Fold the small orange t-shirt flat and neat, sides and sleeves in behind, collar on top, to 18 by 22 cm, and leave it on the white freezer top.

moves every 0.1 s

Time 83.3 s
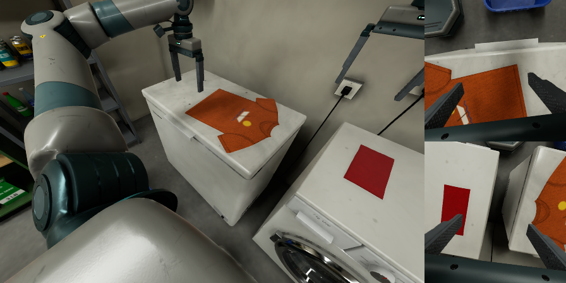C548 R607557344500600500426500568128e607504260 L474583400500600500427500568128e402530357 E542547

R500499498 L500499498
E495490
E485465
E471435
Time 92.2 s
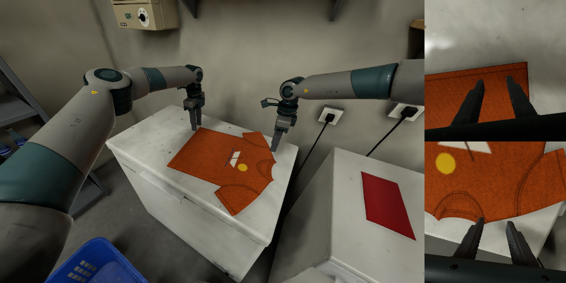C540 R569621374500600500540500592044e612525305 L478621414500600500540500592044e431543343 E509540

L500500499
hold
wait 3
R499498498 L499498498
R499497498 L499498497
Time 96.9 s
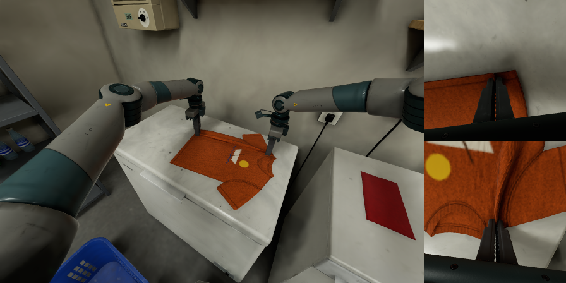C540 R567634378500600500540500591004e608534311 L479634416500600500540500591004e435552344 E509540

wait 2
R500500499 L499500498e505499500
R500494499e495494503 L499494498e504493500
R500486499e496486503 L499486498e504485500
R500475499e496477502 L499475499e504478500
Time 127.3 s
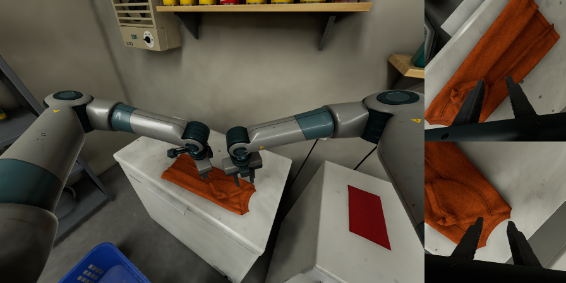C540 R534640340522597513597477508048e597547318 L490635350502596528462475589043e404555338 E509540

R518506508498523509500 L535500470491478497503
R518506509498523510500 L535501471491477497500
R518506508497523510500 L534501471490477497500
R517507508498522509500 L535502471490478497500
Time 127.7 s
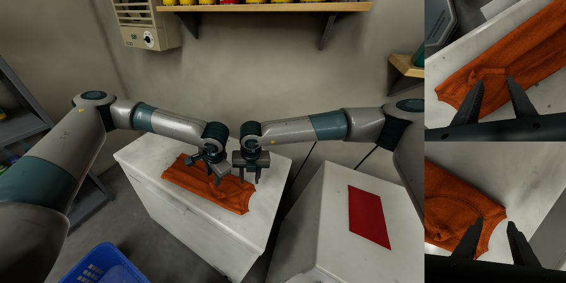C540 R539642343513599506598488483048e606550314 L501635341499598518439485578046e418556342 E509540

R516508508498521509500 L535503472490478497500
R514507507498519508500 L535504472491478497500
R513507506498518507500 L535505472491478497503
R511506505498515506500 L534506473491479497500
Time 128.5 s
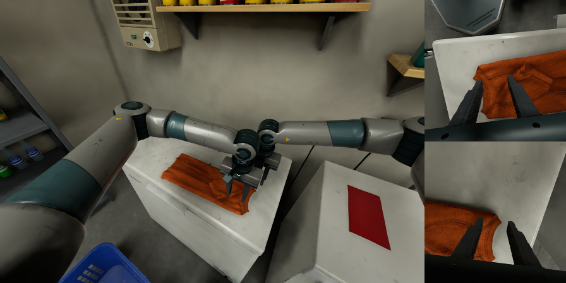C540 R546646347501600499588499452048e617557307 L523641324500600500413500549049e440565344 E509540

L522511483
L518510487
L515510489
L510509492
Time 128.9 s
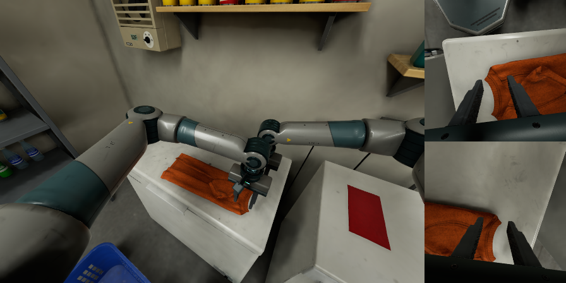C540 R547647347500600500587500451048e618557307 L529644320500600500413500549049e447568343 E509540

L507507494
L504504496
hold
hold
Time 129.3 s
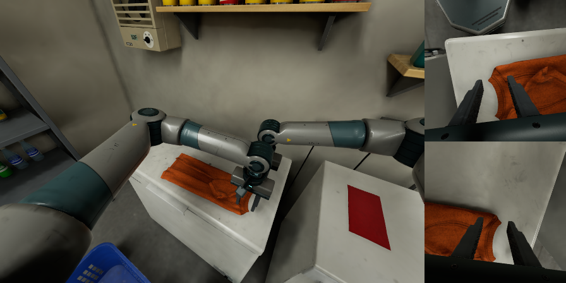C540 R547647347500600500587500451048e618557307 L531646319500600500413500549049e450570343 E509540

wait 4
R497499500 L497500500
R496499500 L496500500
hold
L498500499
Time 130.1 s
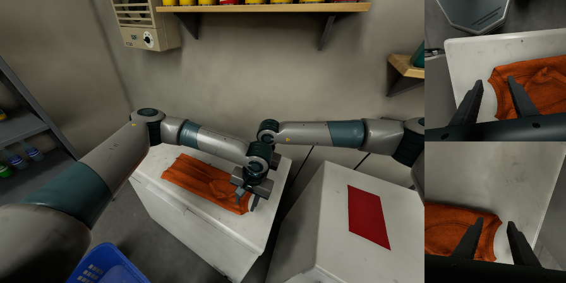C540 R546647347500600500587500451048e617557307 L530646319500600500413500549049e449570343 E509540

hold
hold
R500498498
R501498498 L500499499 B500500501
R503499497500501500500 L502499498 B500500503
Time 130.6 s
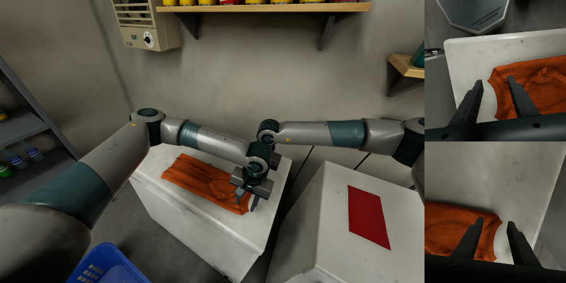C540 R546646347500600500587500451048e618557307 L530646319500600500413500549049e449570343 E509540

R505499497500502500500 L504499497500501500500 B500500506
R507499496 L506499496500502500500 B501500508
R509499494500502500500 L507499496 B501500510
R512499493500503500500 L509499495500503500500 B501499511
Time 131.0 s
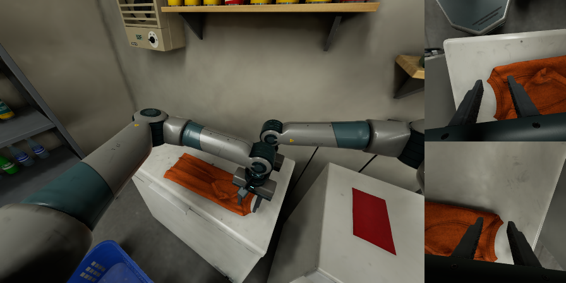C540 R549646346500600500586500449048e620557305 L532646318500600500414500550049e452570343 E509540

R514499492500503500500 L510499494500503500500 B500499513
R516499491500504500500 L512499493500504500500 B501499515
R517499490500504500500 L513499492500504500500 B501500517
R518499489500505499500 L514499492500504500500 B501500518
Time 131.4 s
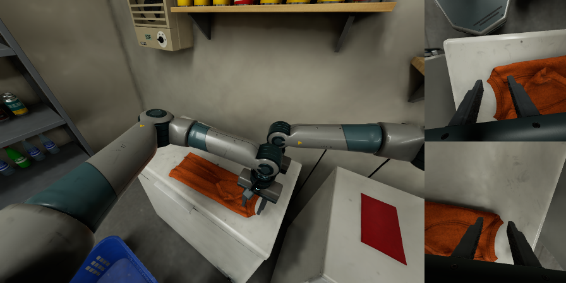C540 R553646344500600500584500446048e624557303 L536646316500600500416500554049e456571342 E509540

R520499489500505499500 L515500492500505499500 B501500520
R521499487500505499500e517498486 L517499490500505499500 B501500521
R523499486500505500500e520497482 L518499489500506499500 B501499522
R524499485500505500500 L519499489500506500500 B501499523
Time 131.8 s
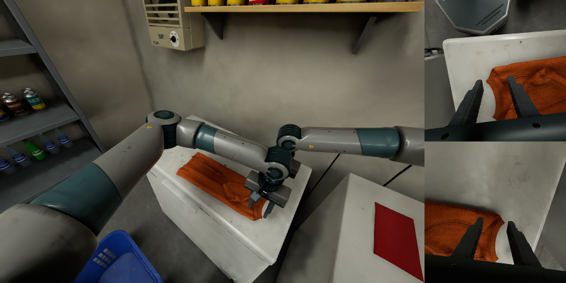C540 R561647340500600500581500441048e631557296 L542646313500600500419501559049e463571341 E509540

R525499484500506500500 L519499488500506500500 B501499524
R525499483500506500500 L520499487500506500500 B501500524
R525499482499507500500 L519499487500506500500 B501500525
R525499481499506500500 L519499485500506500500 B502499526
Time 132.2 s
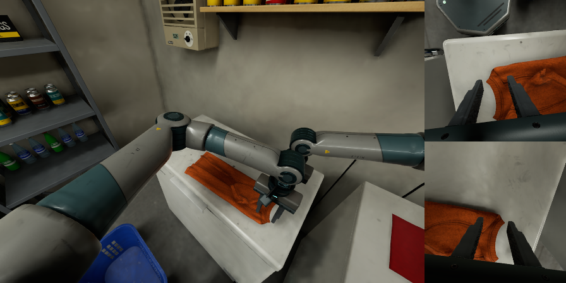C540 R570646334500600500576500435048e638556289 L549646309500600500424500564049e470571339 E509540

R525499480500506499500 L519499486501506499500e523498493 B502499526
R525499480500506499500 L520499485501506499500 B502499526
R525499479500507500500 L520499485500507499500 B501500526
R524498479500507500500 L519499484500507500500 B501499525
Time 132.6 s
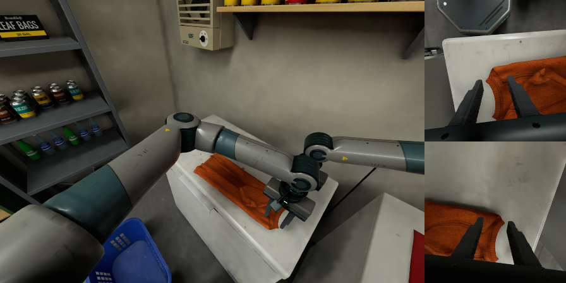C540 R577647329500600500572500431048e644557282 L555646305500600500428500569049e476571337 E509540

R523499479500507500500e518497473 L518499484500507500500 B501499525
R523499479500506500500e516499475 L518499484500506500500 B501499525
R522499480500506500500e514499475 L517499485500506500500 B501500524
R520499480499506500500e515502475 L515499485500505500500 B501500523
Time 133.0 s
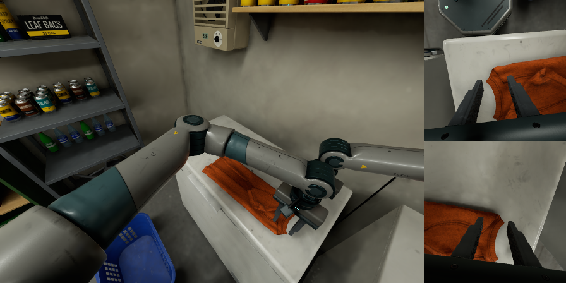C540 R586647322500600500566500425048e650556272 L561646300500600500434500575049e484571334 E509540

R519499480500505499500e513502476 L515499485500506499500 B502500522
R518499481500505499500e512501476 L514498486500505499500 B501499521
R517499482500505500500e512500476 L513500486500505499500 B501499519
R515499483500505500500 L512499487500504500500 B501499518
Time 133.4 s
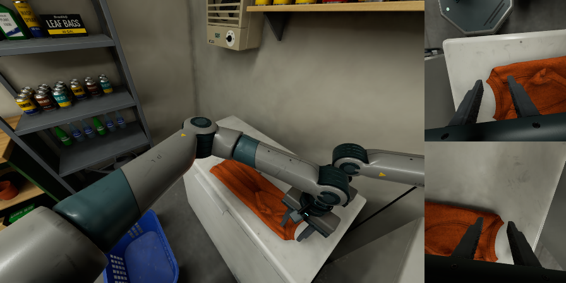C540 R592646316500600500562500421048e655556263 L566646295500600500438500579049e489571331 E509540

R513498483500504500500 L511498487500504500500 B501500516
R512499485500504500500 L509499489500504500500 B501500515
R510499486 L507500490500504500500 B501500513
R508499488500503500500 L506499491 B501499512
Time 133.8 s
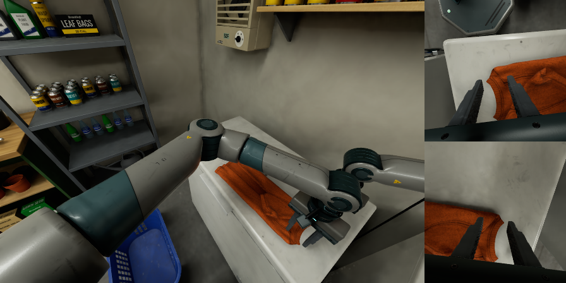C540 R596646311500600500558500419048e658556257 L570646292500600500442500581049e493571329 E509540

R507499490 L506499492500502500500 B500500509
R506499492499502499500 L505499493500502500500 B500500508
R504499493 L503499494 B500500505
R502499495500501500500 L501499496 B500500504
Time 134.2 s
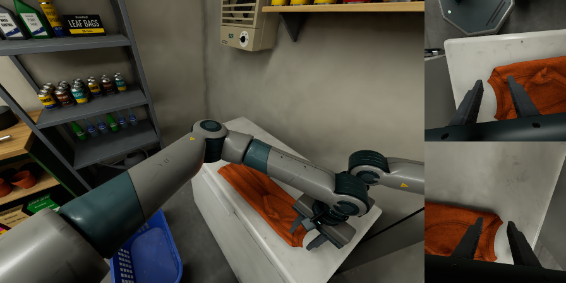C540 R598646309500600499557499418048e658557254 L571646290500600500443500582049e495571328 E509540

R501499497500501500500
R500499498
hold
hold
R499502499 L499502499
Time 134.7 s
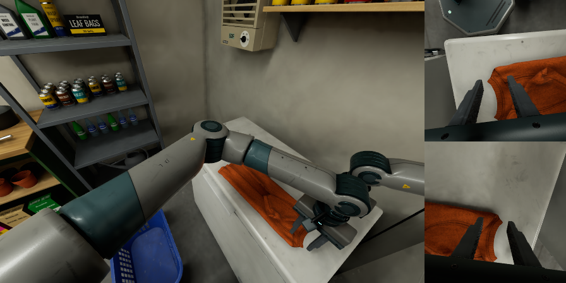C540 R599646308500600500556500417048e659557254 L572646290500600500443500582049e495571327 E509540

R499506498 L499506499
R499511498501500500500 L500511499501500500500
R498515498502500501500 L500515499502501501500
R498518497 L500518499
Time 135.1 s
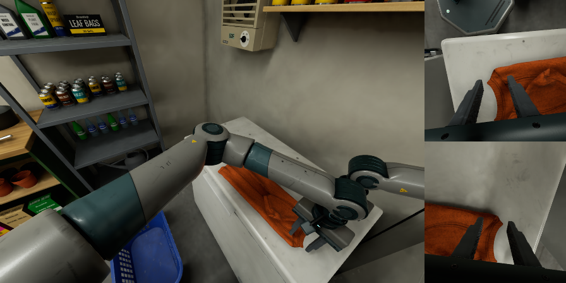C540 R598650308500600501556501417048e659558253 L572650290499600501444499583049e496573327 E509540

R499519497502500501500 L500519499
R499519498 L500520499501500501500
R499518498502500501500 L499519500502500500500
R498515499 L499516499
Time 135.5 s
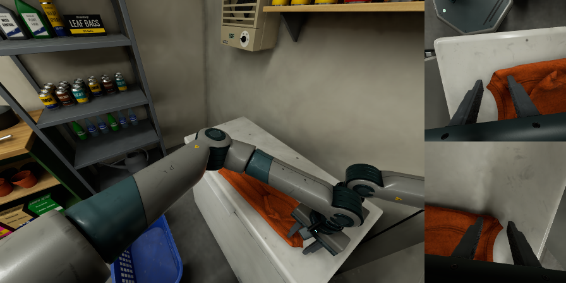C540 R598656308499600502556502417048e659561253 L572656290498600502444498583049e497577325 E509540

R499512499 L499512499
R499507499 L499507499501500500500
R499503499500501500495 L499503500501500500494
R498501500 L498501501
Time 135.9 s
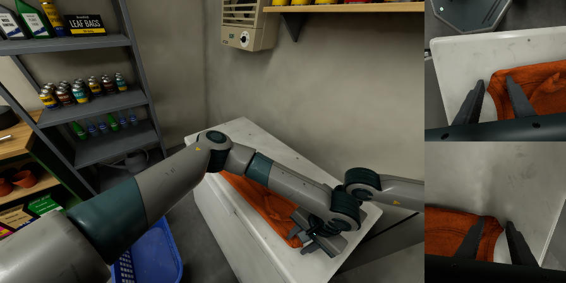C540 R598659308498600503556504417043e659563253 L572659290498600503444496583043e498578325 E509540

R498501501500500500490 L498501502500500500490
R497501502500500500490 L497501503499500500490
R497501503500500500497 L497501503499500500497
R497501503 L496501503
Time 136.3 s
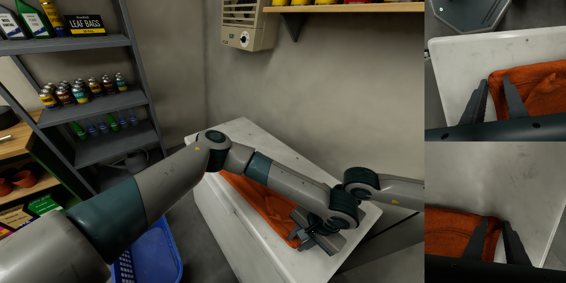C540 R598659309498600504555504417030e659563253 L572659291498600503444496583030e497578325 E509540

R497501503499500499493 L496501503500500500493
R497501503 L496501504
R497501503499500499494 L496501504500500500495
R497501503500500500500 L496501504
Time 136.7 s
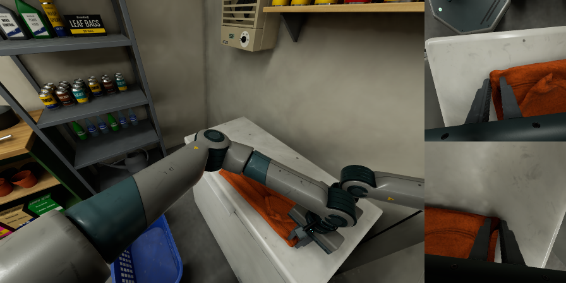C540 R597659310498600503555503417018e658563255 L571659292498600503444496583018e497578326 E509540

R497501503500500500494 L496501504500500500493
R497501503 L496501504
R497501503500500500496 L496501503500500500496
R497501503 L495501504
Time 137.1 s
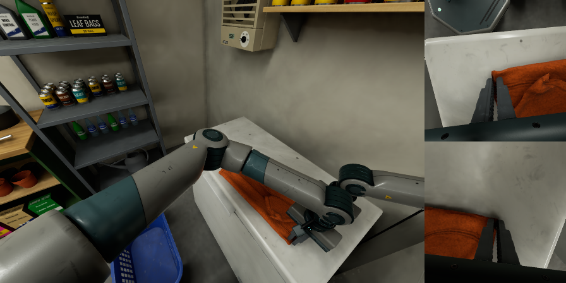C540 R596659311498600503555504417008e658563257 L570659293498600503444496583007e496578326 E509540

R496502503 L495501504
hold
R497501502e497497507 L496501503
Re498497505
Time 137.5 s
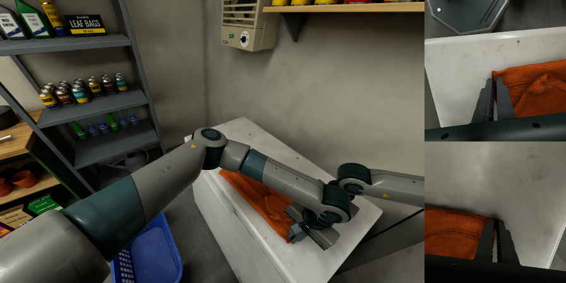C540 R595659312498600503555504417008e657563258 L569659294498600503444496583007e494578327 E509540

hold
hold
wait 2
R499498499 L498498500
R499494499 L498494501
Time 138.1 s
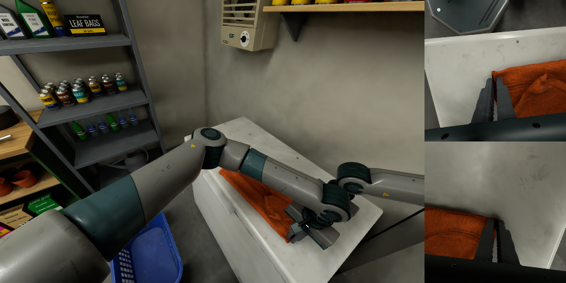C540 R595658312498600503555504417007e657562258 L569658295498600503444496583007e494578327 E509540

R499489500 L498490501
R498485501500500499495 L498486501500500500495
R497481502 L497482501e499487503
R495478503 L496478503
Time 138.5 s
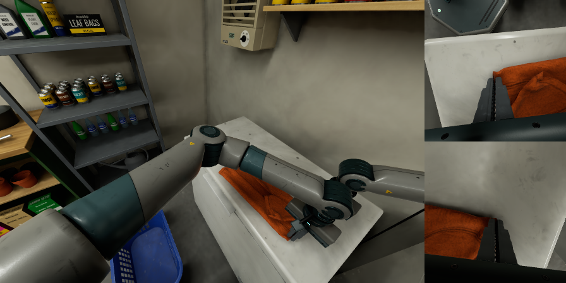C540 R595655312498600503555504417003e657560258 L569655295498600503444496583003e494575328 E509540

R494475506500500500500 L494474506
R492472509 L492472509
R490471512 L490471512
R488471515 L487471515
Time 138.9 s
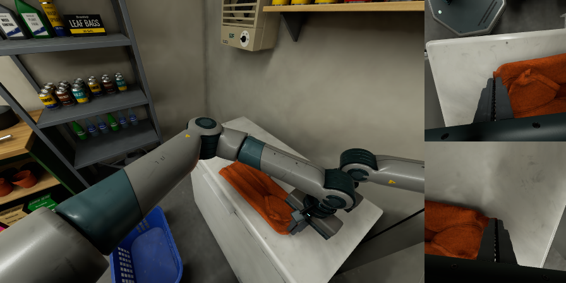C540 R593646315498600503555504417003e656557260 L567646298498600503444496583003e491570330 E509540

R486472518 L486472517
R485473520 L484473520
R483474522 L483474522
R482475524e485486527 L482476524
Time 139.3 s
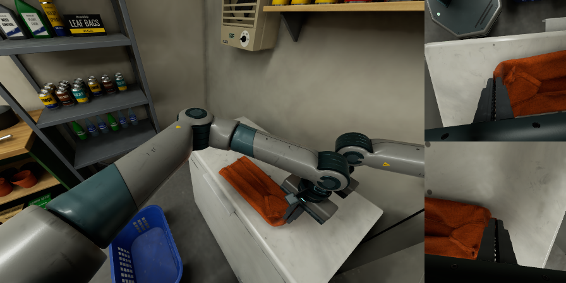C540 R589638322498600503555503417003e653553266 L562638304498600503444496583003e485564334 E509540

R479477526499500499500 L480477526499500500500
R478478529498500499500 L478479528498500499500
R477480530497500498500 L477481530497500498500
R477482531497500498500 L476482531497500498500
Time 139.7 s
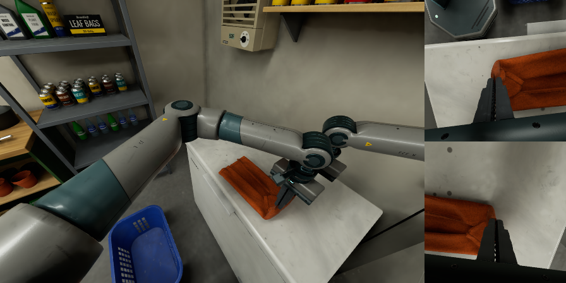C540 R582631331499600501556501417003e647549277 L556631313499600501444499583003e476561338 E509540

R476484532497500497500 L476485532497500498500
R475486533497500497500 L476486533497500498500
R474489534497500497500 L475489534496500497500
R475491533497500497500 L475491533496500497500
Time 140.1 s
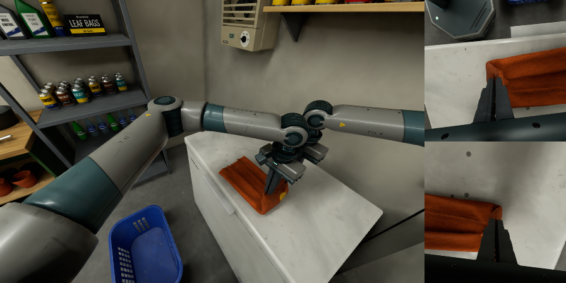C540 R575627342502600497555496417003e637546289 L549627324502600497444503583003e464560341 E509540

R482494524 L481495523
L489497512e487497503
Re495499505 Le497498502
hold
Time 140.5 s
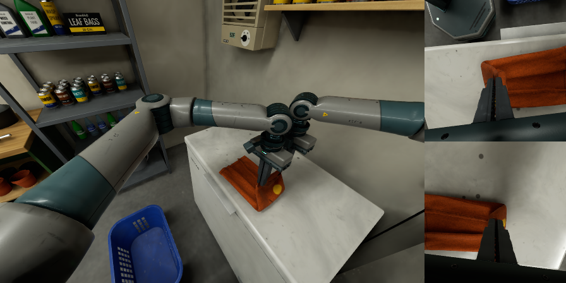C540 R571624347504600495556493417003e632545295 L545624330504600495444507583003e458558342 E509540

hold
hold
hold
hold
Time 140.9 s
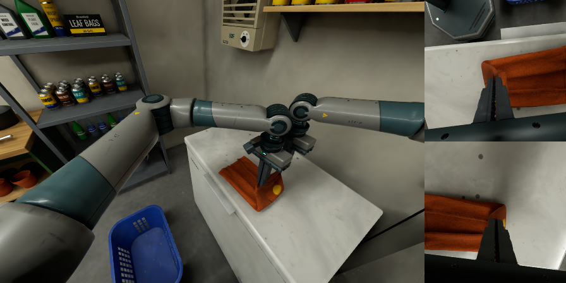C540 R571625348504600495555494417003e631545295 L545625330503600495444506583003e458559342 E509540

R499499499
hold
hold
R491499510499500499500 L491498510499500499500
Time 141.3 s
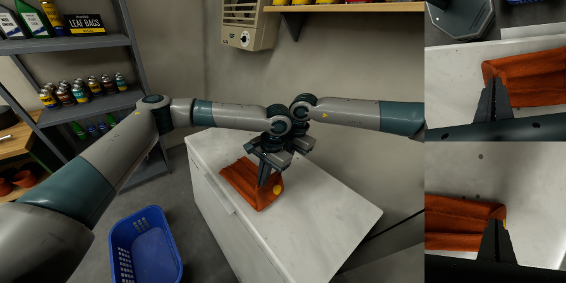C540 R571625348504600495555494417003e631545295 L545625330503600495444506583003e458559342 E509540

R483498522497500498500 L483498522498500498500
R476499532496500498500 L476499532496500497500
R473501535496500497500 L474502535496500497500
R474503534497500497500 L474504534496500497500
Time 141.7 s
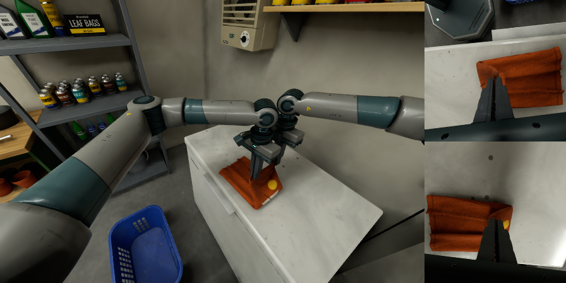C540 R565626356506599491555489417003e622546304 L539626338506599491445511583003e450561343 E509540

R476505532497500497500 L477505532497500498500
R478508530497500497500 L477507530497500498500
R478510529497500497500 L478510529497500498500
R479513528497500497500 L478513528497500497500
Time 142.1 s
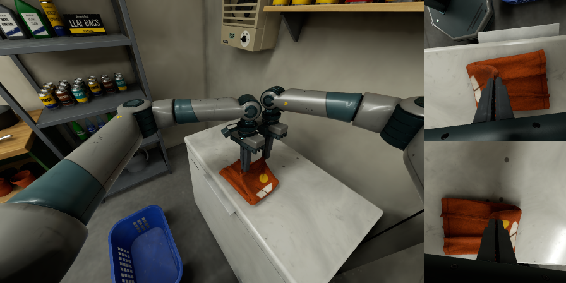C540 R558628367509599486555484418003e608548313 L532628349508599487445515582003e442564344 E509540

R479514527497500497500 L480515527497500497500
R481517525497500497500 L481517525497500497500
R483518523498500497500 L483519522497500497500
R486520520498500497500 L485520520497500498500e491513498
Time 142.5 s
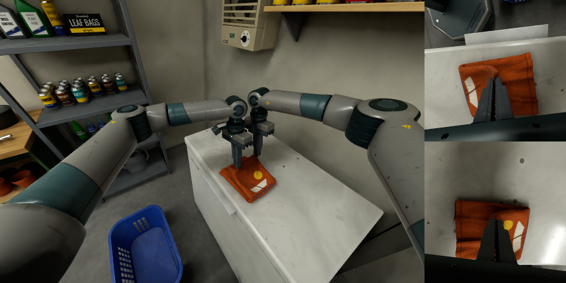C540 R552633375512598482554479419003e594553319 L526633358512598483446520581003e437569343 E509540

R487522517497500498500 L487522517496500498500e495514498
R489523515497500498500 L489523515496500498500e498514498
R490524512497500498500 L490524513496500497500
R493523509497500497500 L492524510497500497500
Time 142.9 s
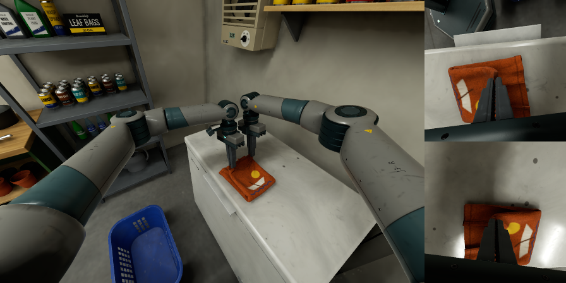C540 R548641381514597478554474420003e581559323 L522641363514597479446526580003e435573342 E509540

R494522506497500497500 L494523506497500498500
R497519503 L496519503498500498500
R498517501498499498500 L498516501
R500513500 L499512500499500499500
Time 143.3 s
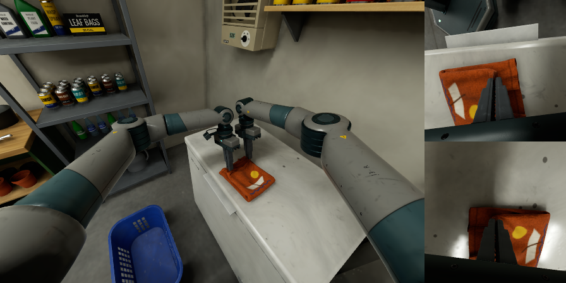C540 R547647383516596475553471420003e572565324 L521647365516596476447529580003e434578341 E509540

R500509499 L500509500499500499500
R500505499500500499500
hold
hold
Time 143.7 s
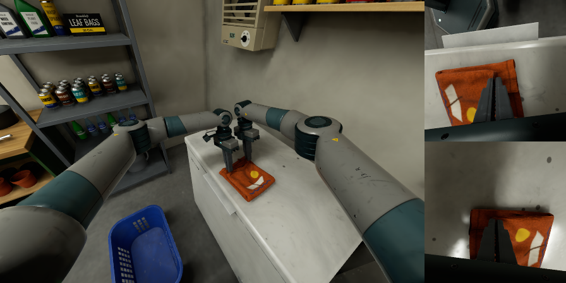C540 R546651384517595475553469421003e569567324 L520651366517595475447531579003e434580341 E509540

L500499498
hold
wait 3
R501499497
hold
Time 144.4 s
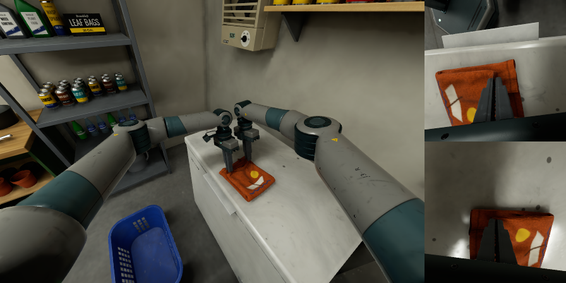C540 R546651384518595475553469421003e569567324 L520651365517595475447530579003e434580341 E509540

hold
hold
hold
L500499499
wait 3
R501500498501500501500 L500500499
R500500499502500501510 L500501500501500501510
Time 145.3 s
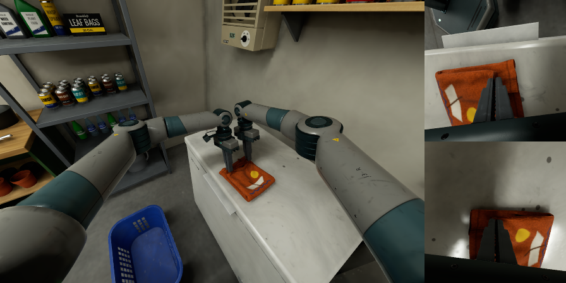C540 R547651384517595475553470421003e569567324 L520651366517595475447530579005e434580341 E509540

R499500500503500502507 L499501501503500502507
R497499501504500503513 L498500502504500503506
R497499503504500504500 L496499504505500503500
R497499504505500504510 L495499505505500504518
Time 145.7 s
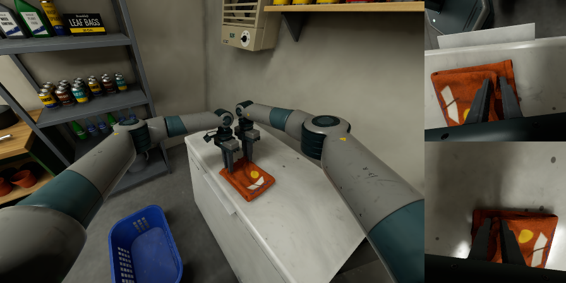C540 R546651385514597479554475420028e573566324 L520651367514597479447526581028e435579341 E509540

R496499504505500504500 L495499505505500504500
R496499504505500503500 L496499505505500503500
R497499503 L498499503504500502500
R499499501502500501500
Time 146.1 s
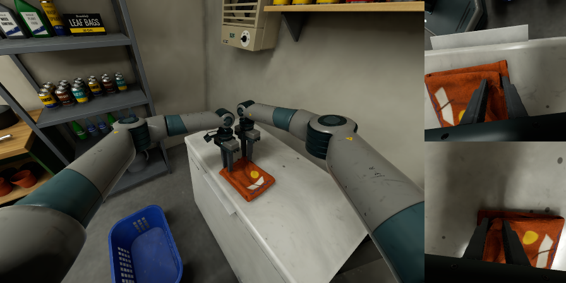C540 R545651386511598484554480419028e576565323 L518651368511598484446520582028e435577342 E509540

R499499499 L499499500
hold
hold
hold
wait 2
